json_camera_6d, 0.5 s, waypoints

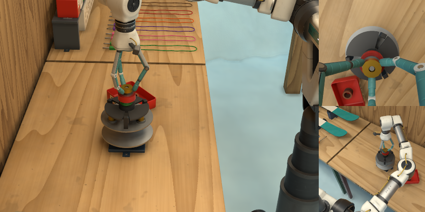R -103 -58 1671, -2 84 55, -100 -5 5, 32, tips 0 -23 200, 20 11 199, -19 11 199. Camera 1082, 2 -84 -55
{"arm": {"position": [-0.103, -0.058, 1.671], "rotation": [-0.075, 0.547, -0.834, -0.997, -0.054, 0.054], "gripper": 0.032, "thumb": [0.000, -0.023, 0.200], "index": [0.020, 0.011, 0.199], "middle": [-0.019, 0.011, 0.199]}}

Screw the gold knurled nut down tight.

{"arm": {"position": [-0.103, -0.058, 1.670], "rotation": [-0.963, 0.135, -0.232, -0.268, -0.528, 0.806], "gripper": 0.027, "thumb": [0.000, 0.011, 0.185], "index": [-0.024, -0.015, 0.177], "middle": [0.023, -0.012, 0.177]}}
